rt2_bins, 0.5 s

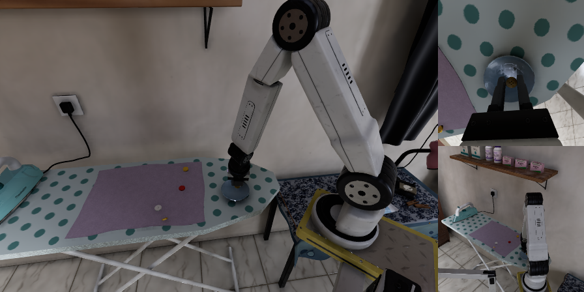R 431 -52 903, 16 -24 -96, -84 -54 0, 20. Camera 163 411 1461, 49 -64 -60, -80 -61 0

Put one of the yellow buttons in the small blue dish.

0 127 128 114 128 128 128 187
